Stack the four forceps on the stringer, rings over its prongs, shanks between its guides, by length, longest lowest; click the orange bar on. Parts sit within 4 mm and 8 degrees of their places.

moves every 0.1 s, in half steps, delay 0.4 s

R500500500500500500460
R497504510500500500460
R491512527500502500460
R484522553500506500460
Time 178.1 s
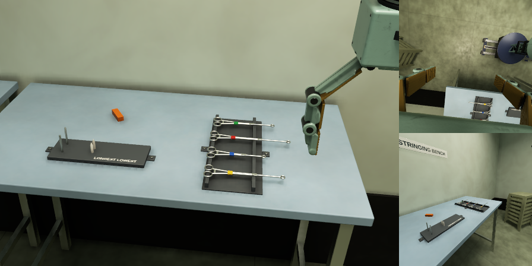C532 R572599396500600500401500511176e470457381

R478532580500512500460
R471538595500522500460
R468542600500530500460
R470540600502532499460
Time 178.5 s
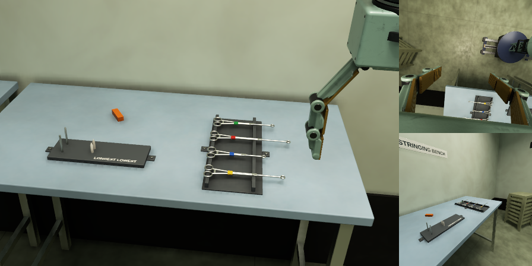C532 R570601402500600500401500513135e470458383

R470540600502534499460
R470540600503534501460
R470540600503534501473
R472542599504534499500
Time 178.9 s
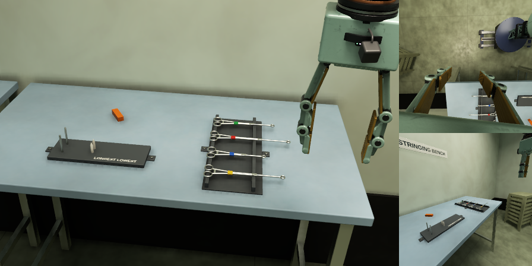C532 R564610423500600499405501532077e471460394

R470542600504534499500
R470540600504534500500
R470540600504536500500
R470542600504536500500
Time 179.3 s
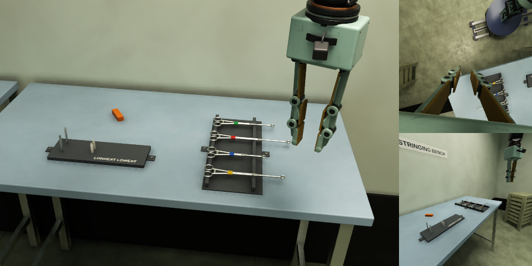C532 R558619445500600498417501556036e472463407

R470542600504534500500
R470540600503534501500
R470540600502534499500
R470542600504534499500
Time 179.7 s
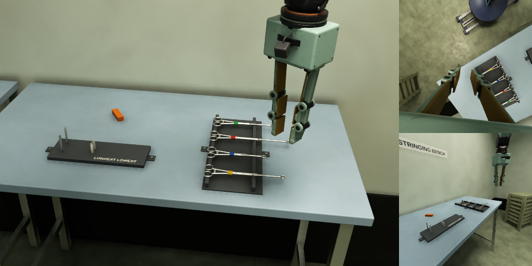C532 R551628466500600499435501576036e473469420

R470542600504534499500
R472540599504534500500
R470540600504534500500
R471542597504534499500
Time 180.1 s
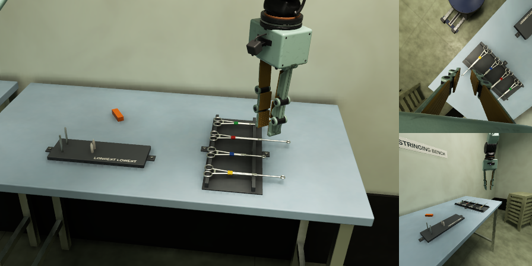C532 R544637488500600498457502590036e473476435

R470542600504534499500
R472544599504534499500
R471548597504532500500
R475556585504526500500
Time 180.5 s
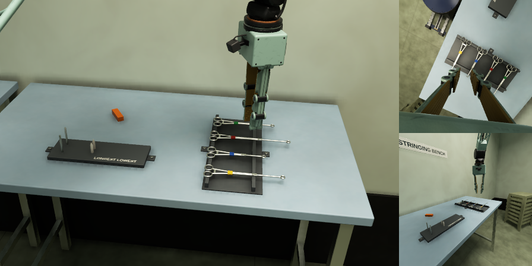C532 R538646509500600498482502598036e472485449

R483566567504518499500
R488562541504510499500
R497546519
R501524504
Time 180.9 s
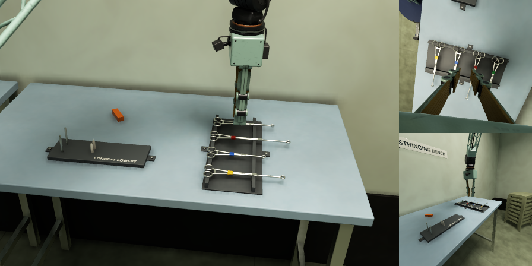C532 R532656530499600498505502600036e471497464

R502510499504500500500
hold
hold
hold
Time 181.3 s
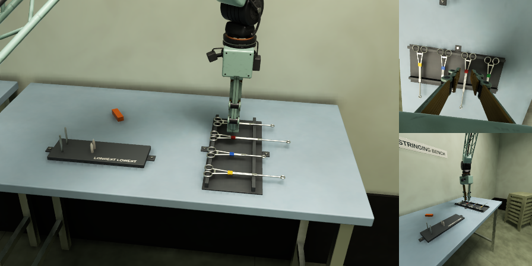C532 R530667536500600498510502599036e472504470

R500508500
R501518502
R503530503
R503536503
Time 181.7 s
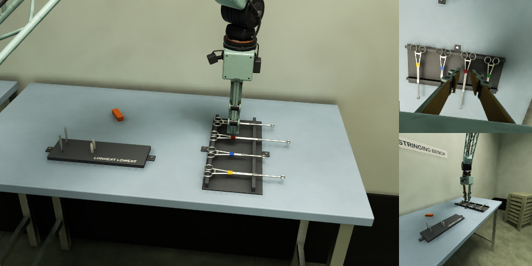C532 R530667536500600500510500599036e473504469

R501532502
R500520500
R500506500
hold
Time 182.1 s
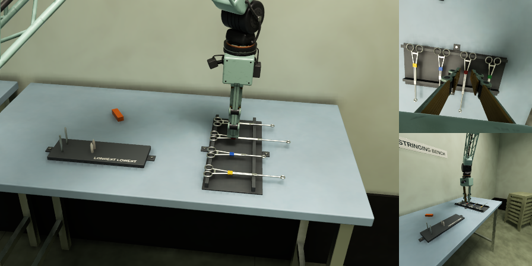C532 R530672536499600500510500599036e474507471

hold
hold
R500500500500500500464
hold
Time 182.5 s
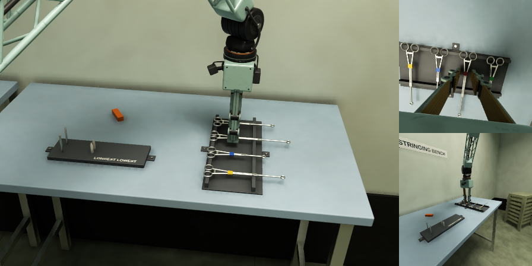C532 R531675536500600500510500599036e475509472

hold
hold
hold
hold
hold
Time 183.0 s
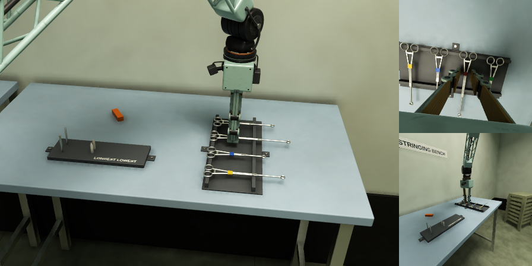C532 R530675536500600500510500599023e475509472

hold
R500482500
R497462499
R486434497
R471418496
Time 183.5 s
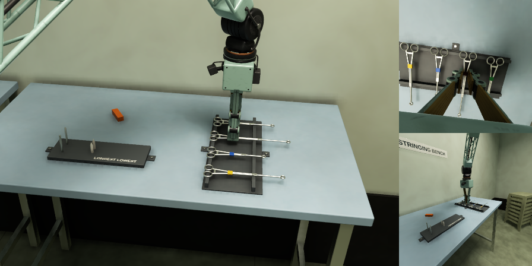C532 R530675536500600500510500599015e475509472

R439424492
R411448486
R395478483
R390492483
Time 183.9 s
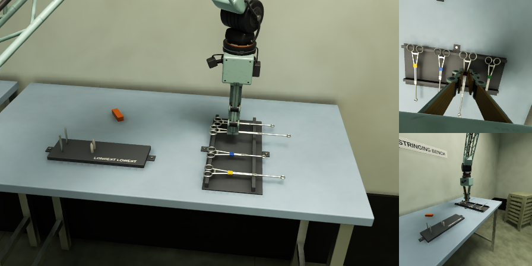C532 R529665536500600501510499599015e470500468

R388500484
R388500482
R388500482
R388502482
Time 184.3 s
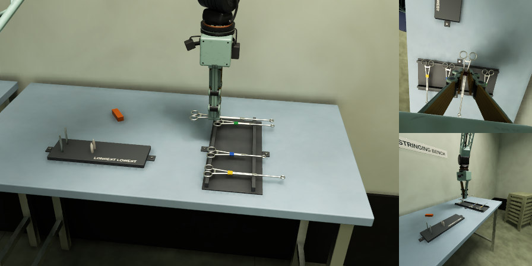C532 R509656533501600501510499599015e456487465

R388502484
R388500482
R388500482
R386500482
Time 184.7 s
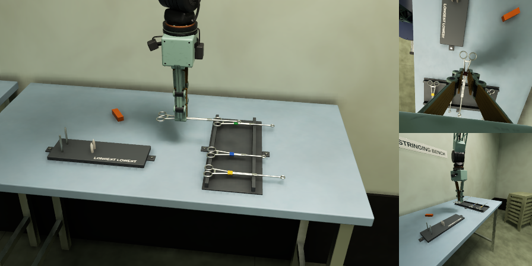C532 R485656529501600501510499599015e443479465

R388502484
R388500484
R388502482
R390502483
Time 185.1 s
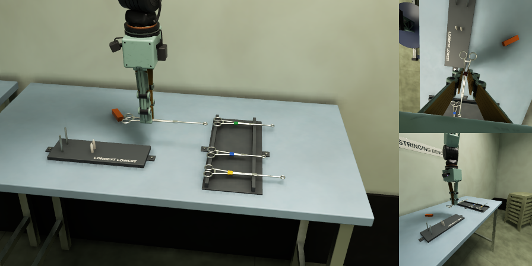C532 R461656525501600501510499599015e429473465

R402508485
R418516487
R448522493
R475522497
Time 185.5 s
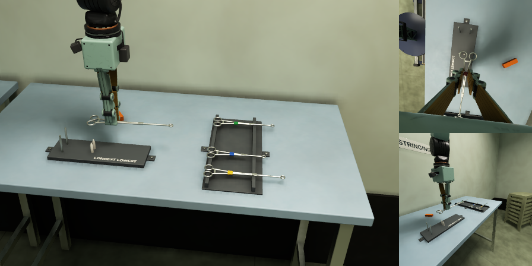C532 R437656521501600500510499599015e415468465

R493516498
hold
hold
hold
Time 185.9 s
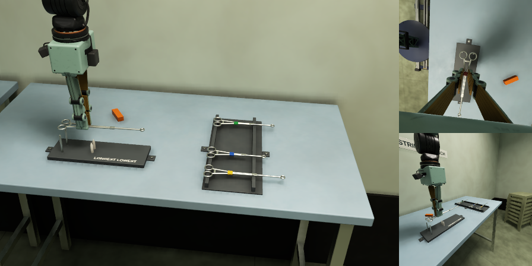C532 R422659519501600500510500599015e409469468

R499502503
R500506504
R500508504
R499508503
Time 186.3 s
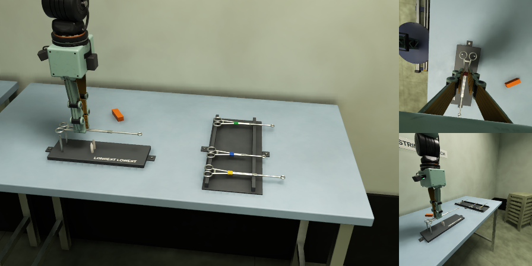C532 R421660519499600500510500599015e409470468

R498508501
R499510498
R500514500
R500518500
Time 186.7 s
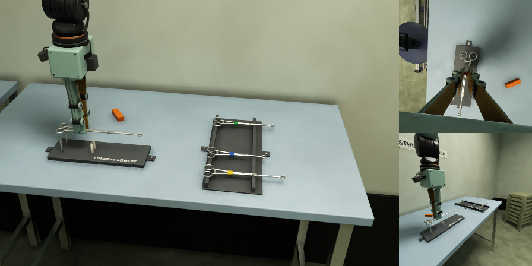C532 R421662520499600500510500599015e409471470

R500526500
R500530500
R500534500
R500534500
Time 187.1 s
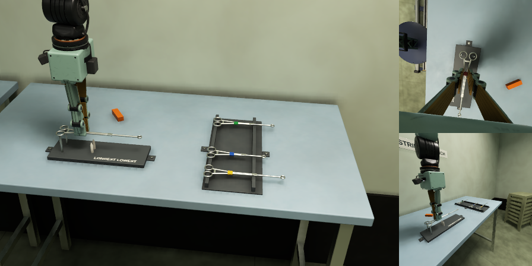C532 R421664520500600500510500599015e410473472

R500534500
R500530500
R500524500
R500512500
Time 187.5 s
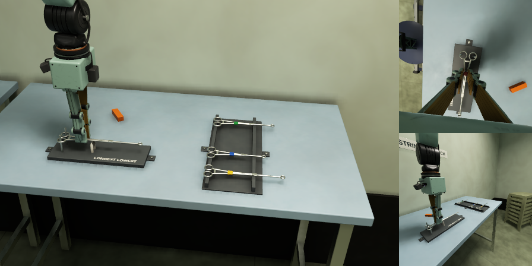C532 R421671519499600499510501599015e411478477

R500504500
hold
hold
R500500500
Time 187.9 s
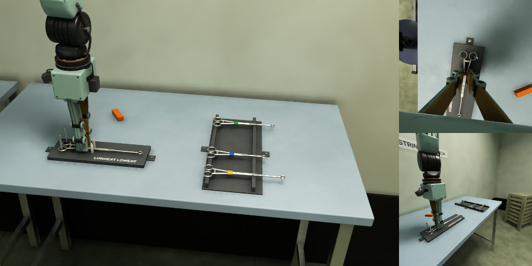C532 R421677519500600500510500599015e412482481

hold
hold
hold
R500500500500500500520
